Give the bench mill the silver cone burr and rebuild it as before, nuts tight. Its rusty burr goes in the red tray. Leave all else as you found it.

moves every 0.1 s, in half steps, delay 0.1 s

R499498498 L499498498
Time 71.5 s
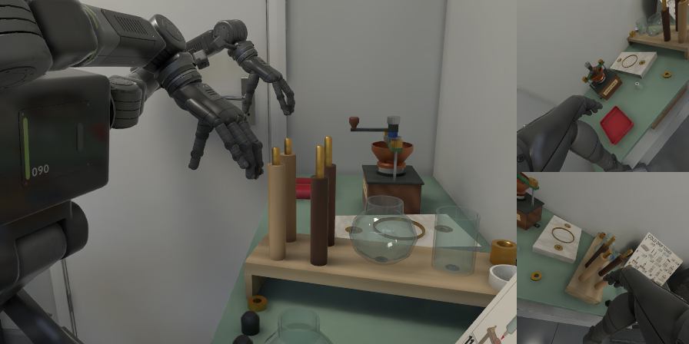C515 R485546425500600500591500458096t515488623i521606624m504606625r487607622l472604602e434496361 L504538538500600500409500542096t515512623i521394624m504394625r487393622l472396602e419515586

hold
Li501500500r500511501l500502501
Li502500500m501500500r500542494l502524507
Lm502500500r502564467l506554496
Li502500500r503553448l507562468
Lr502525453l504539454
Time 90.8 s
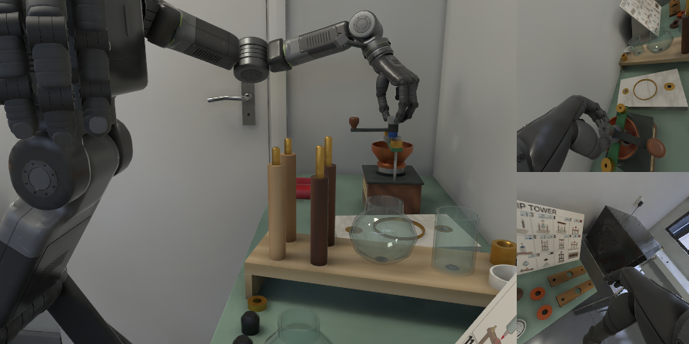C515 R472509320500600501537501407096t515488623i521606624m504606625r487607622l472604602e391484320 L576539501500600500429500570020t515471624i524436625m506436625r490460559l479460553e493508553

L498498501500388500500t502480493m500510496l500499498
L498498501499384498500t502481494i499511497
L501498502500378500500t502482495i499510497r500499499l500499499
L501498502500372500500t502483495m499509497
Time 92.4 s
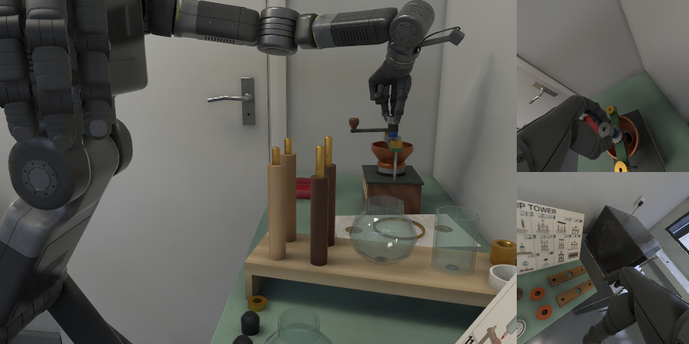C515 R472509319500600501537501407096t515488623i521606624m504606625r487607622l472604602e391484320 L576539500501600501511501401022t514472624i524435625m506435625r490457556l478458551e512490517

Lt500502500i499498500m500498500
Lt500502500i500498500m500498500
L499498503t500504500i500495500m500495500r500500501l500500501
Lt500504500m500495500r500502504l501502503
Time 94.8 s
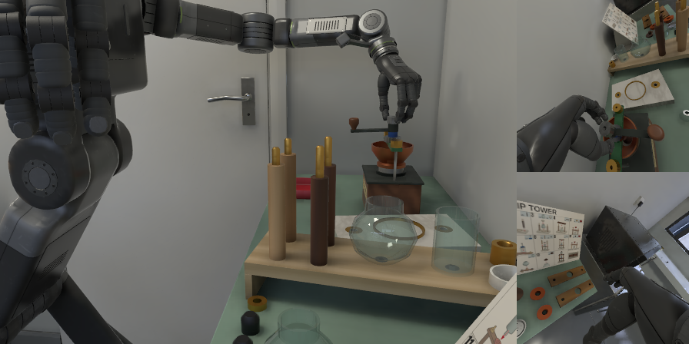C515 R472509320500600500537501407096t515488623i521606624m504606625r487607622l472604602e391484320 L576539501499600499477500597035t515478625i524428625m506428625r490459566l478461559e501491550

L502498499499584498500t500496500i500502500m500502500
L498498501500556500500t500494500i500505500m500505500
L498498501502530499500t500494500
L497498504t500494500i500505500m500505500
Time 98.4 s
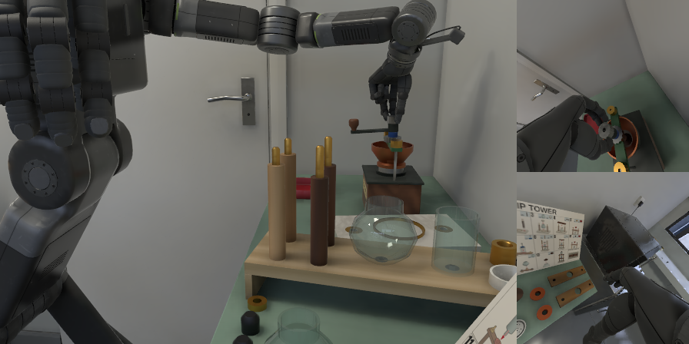C515 R472509320500600501537501407096t515488623i521606624m504606625r487607622l472604602e391483320 L576539501501600500512500401033t514477625i524429625m506429625r490459558l478459552e512490517

L498498501500546500500t501501500r500501504l501502506e494496552
L497498504500580500500r500500503
L498498505500606500500r500500502l500500503
L495500504500622500500r500500502l500500502
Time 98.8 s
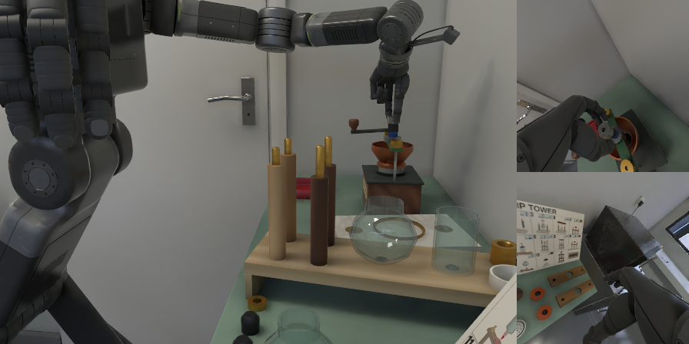C515 R472509319500600501537501407096t515488623i521606624m504606625r487607622l472604602e391484320 L576539501501600500468500405035t515478625i524428625m506428625r490460562l478460558e509490530

L497498504500626500500r500500502e457492615
L496498502500626500500r500500502
L498496501498626501500r500500502e446486601
L498498501497622499500r500500502l501500501
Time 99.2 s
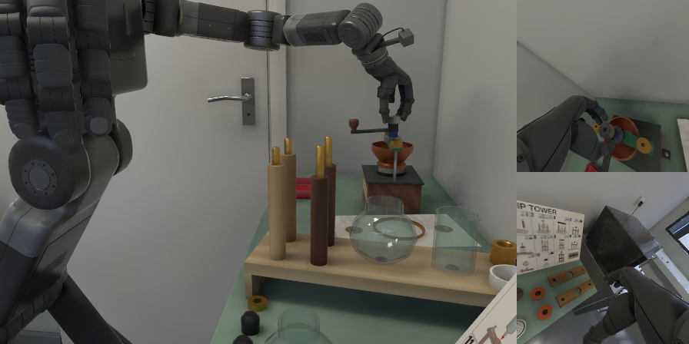C515 R472509320500600501537501407096t515488623i521606624m504606625r487607622l472604602e391484320 L576539501500600500408500460035t515478625i524428625m506428625r490460565l478461559e501489551

L499496503497616499500e455486568
L501498502497610499500
L504496503497600499500e477486531
L504496503497592499500
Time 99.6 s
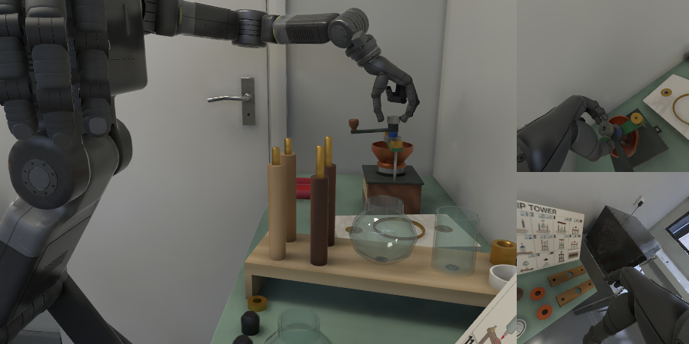C515 R472509320500600501537501407096t515488623i521606624m504606625r487607622l472604602e391484320 L575539501500600500405500531035t515478625i524428625m506428625r490460566l479461560e494487561

L504496503497586499500
L503498501497588499500
L503500501499588498500
L503498501499594498500
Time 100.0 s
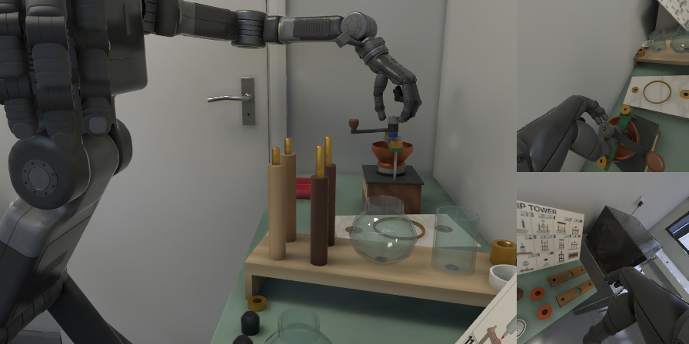C515 R472509320500600501537501407096t515488623i521606624m504606625r487607622l472604602e391484320 L576539501500600499436500577035t515478625i524428625m506428625r490460566l479461560e495488559

L502498499500600500500
L500500500500604500500
L500500500499596498500
L500498500499580498500t500496500i500503500m500503500
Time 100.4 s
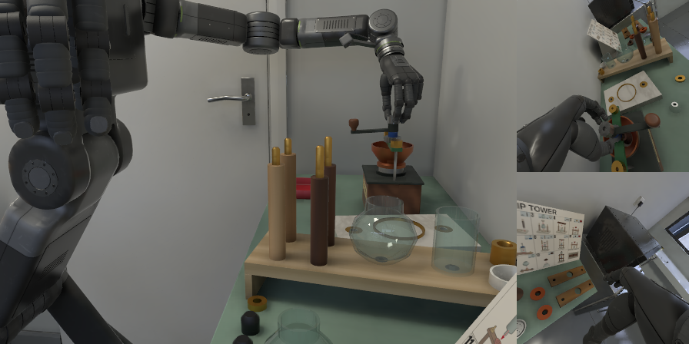C515 R472509320500600500537501407096t515488623i521606624m504606625r487607622l472604602e391484320 L576539501499600499495501600035t515478625i524428625m506428625r490460566l479461560e505490543

L498498501500552500500t500494500i500504500m500505500
L498496501502526499500i500504500
L498498505t500495500i500504500m500505500
L498498505t500500499i500504500m500505500
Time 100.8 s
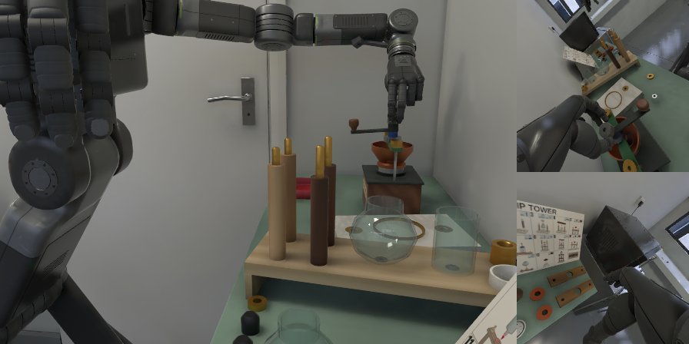C515 R472509319500600501537501407096t515488623i521606624m504606625r487607622l472604602e391484320 L576538501500600499519501598026t515474625i524433625m506433625r490460566l479461560e509488532

Li500504500
L500500504500494500500t501493498i500502499m500503498
L500500504500470500500t502482496i499506498m500507497r500500497l500500498
L500500504500444500500t503472491i498511496m499512494
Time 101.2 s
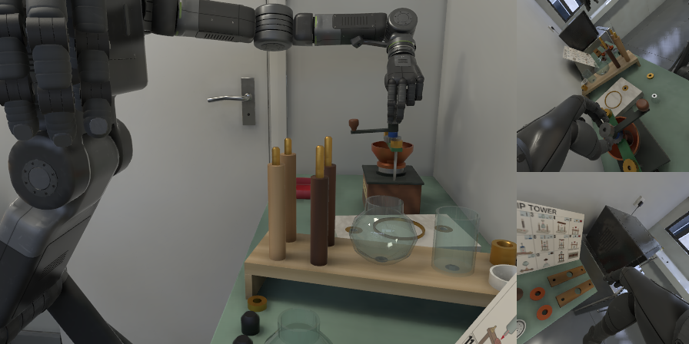C515 R472509319500600501537501407096t515488623i521606624m504606625r487607622l472604602e391484320 L576539501500600500513500599022t516472624i524435625m506435625r490460566l479461559e508489535

L498498505500418500500t502473490i498512496r500500497l501500497e446514614
L497498504500402500500i498513496m499513495r500500497l501500497
L498498501497398499500i498514496m500513495r500500497
L498496501497402499500t502476491r500500497l500500498
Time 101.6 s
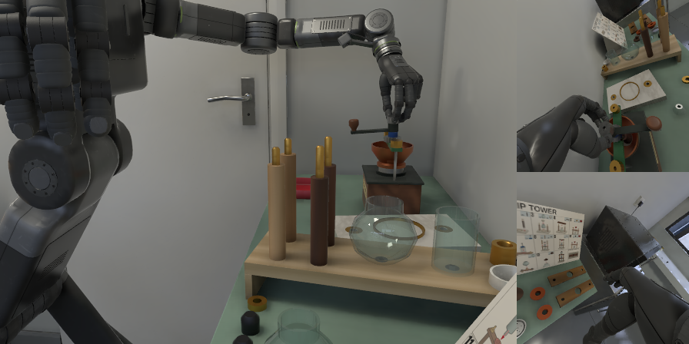C515 R472509320500600501537501407096t515488623i521606624m504606625r487607622l472604602e391484320 L576539501500600500457500590019t515469624i524434625m505435625r490460561l479460556e498490555

L500496500497408499500r500500497l500500498
L499498498500412500500t502477492i498513496m500512495l500500498
L499498498500412500500t502478492i498512496r500499497l500499498
L500498500498412501500t502480493i498511497m500510496l500499498
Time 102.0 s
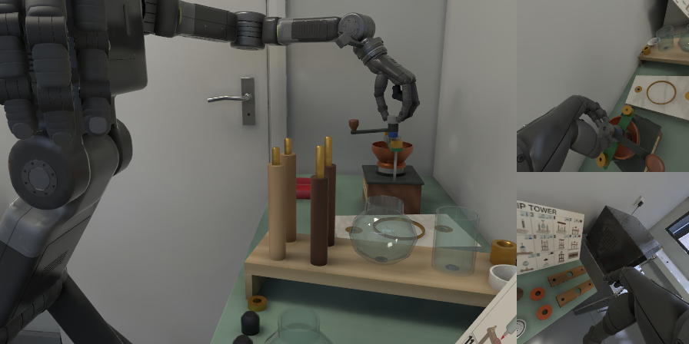C515 R472509320500600501537501407096t515488623i521606624m504606625r487607622l472604602e391484320 L576539501500600500414500551019t515469624i524435625m505436625r490460558l479460553e493488562

L500498500498406501500t502481494i498510497l500499498
L500498500500398500500r500499499
L502498499500392500500t502482494m501509496l500499499
L502498499500382500500t502482494i498509497m501509497r499499499e547504431
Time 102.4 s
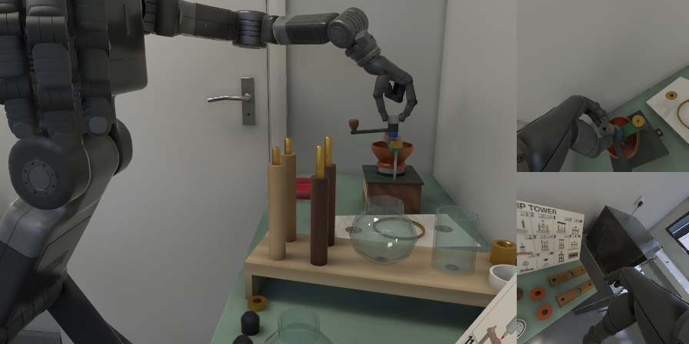C515 R472509320500600500537501407096t515488623i521606624m504606625r487607622l472604602e391484320 L576539501501600499400500490020t514470624i524435625m506436625r490459557l478459551e497488557

L503498501500374500500
L503498501501372502500
L503498501501372502500t503480494r500498499e552510385
L503498501501370502500
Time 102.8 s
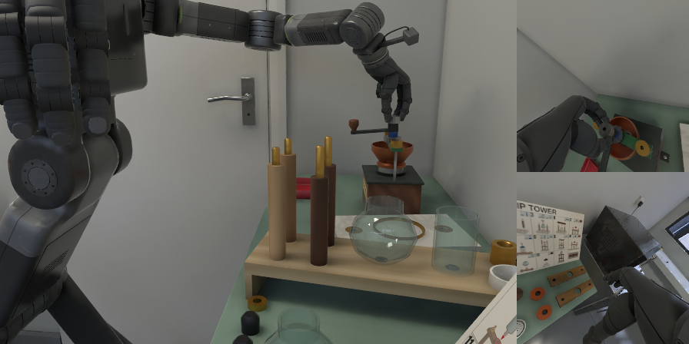C515 R472509320500600501537501407096t515488623i521606624m504606625r487607622l472604602e391483320 L576538501501600499439500421020t513470624i524436625m507435625r490458556l478458551e506490540

L501498502501378502500
L501498502501396502500
L499498503500424500500t503489497i499504499m500505498
L499498503500454500500t500499500i500501500m500501500
